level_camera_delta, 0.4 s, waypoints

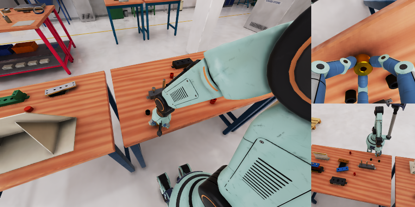R 17 551 303, -10 98 18, -78 -19 59, 25, tips 0 -21 145, 18 10 145, -18 10 145. Base. Head -20 52. Camera 575, 0 78 62, 100 0 0

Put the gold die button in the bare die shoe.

R500495500500500500485t500517492i479488488m522488487
